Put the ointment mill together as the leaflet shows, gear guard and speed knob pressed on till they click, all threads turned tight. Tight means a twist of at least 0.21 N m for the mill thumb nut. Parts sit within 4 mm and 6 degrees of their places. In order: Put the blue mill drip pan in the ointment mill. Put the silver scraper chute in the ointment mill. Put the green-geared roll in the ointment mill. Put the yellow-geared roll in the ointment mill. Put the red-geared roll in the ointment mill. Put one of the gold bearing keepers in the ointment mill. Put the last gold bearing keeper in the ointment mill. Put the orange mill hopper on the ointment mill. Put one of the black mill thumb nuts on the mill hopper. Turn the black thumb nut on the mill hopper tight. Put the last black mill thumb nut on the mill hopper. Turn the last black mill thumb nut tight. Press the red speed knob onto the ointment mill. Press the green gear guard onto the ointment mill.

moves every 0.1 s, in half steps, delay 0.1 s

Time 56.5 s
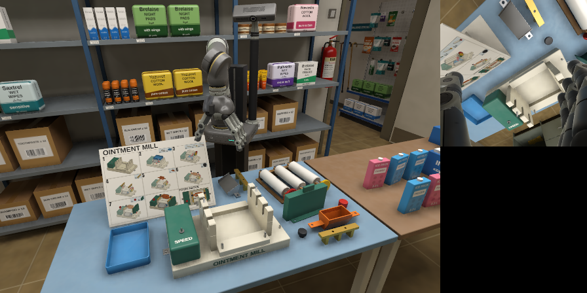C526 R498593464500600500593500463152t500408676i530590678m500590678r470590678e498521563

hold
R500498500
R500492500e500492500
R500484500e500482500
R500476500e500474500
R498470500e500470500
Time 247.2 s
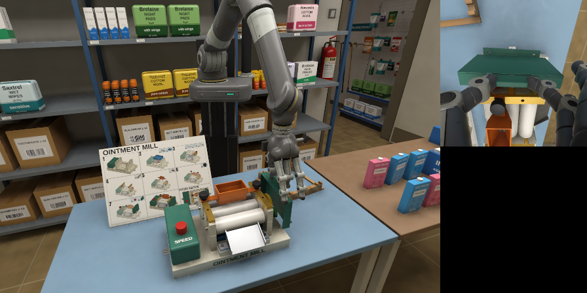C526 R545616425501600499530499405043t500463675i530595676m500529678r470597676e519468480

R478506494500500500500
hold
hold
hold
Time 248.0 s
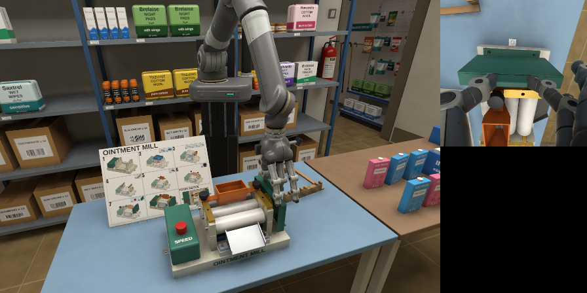C526 R542617424501600499530499405043t500463675i530595676m500529678r470594676e517469479

R494502498
R496504498498502498500
R498506500
R498506502500500500500
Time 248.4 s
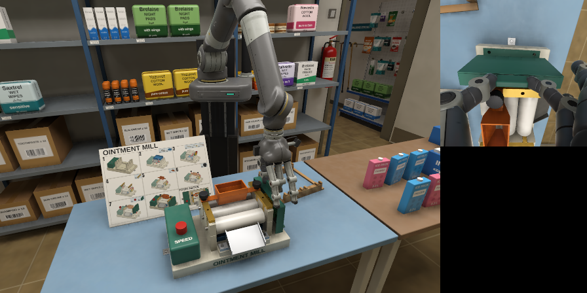C526 R541618424502600498529498404043t500463675i530595676m500529678r470594676e517469478

R500508500
R500508500
R500508500
R500508500
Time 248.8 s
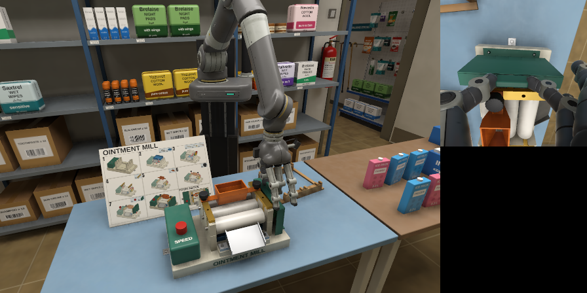C526 R541620424501600498530498405043t500463675i530595676m500529678r470594676e517471478

R500508500
hold
R500502500
hold
hold
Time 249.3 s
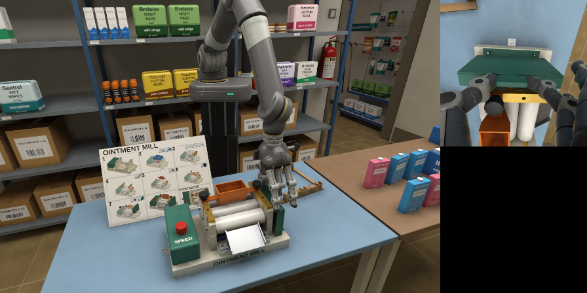C526 R541621424501600498530498405043t500463675i530595676m500529678r470594676e517471477

R500506500
R500512500
R500516500
R498522500
hold
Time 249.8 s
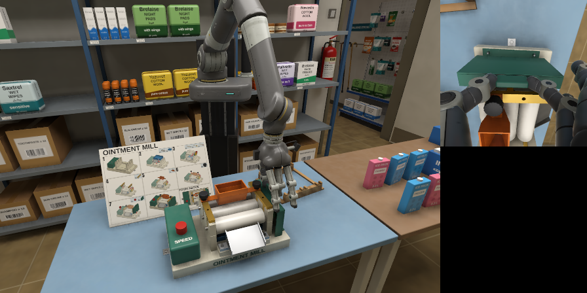C526 R541622424501600498530498405043t500463675i530595676m500530677r470594676e518472477

R500516500
R500504500
R500492500
R500492500
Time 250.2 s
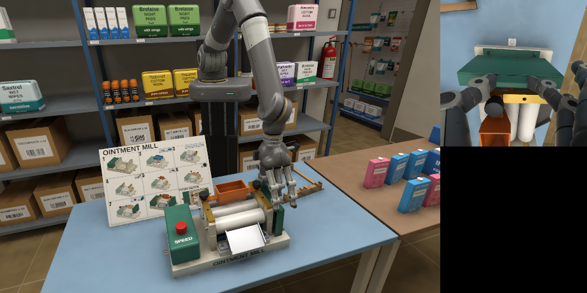C526 R541622424501600498530498405043t500463675i530595676m500529677r470594676e517471477

hold
R500492500
hold
R500494500t500518495m500472490
R500498500t500506499m500490498
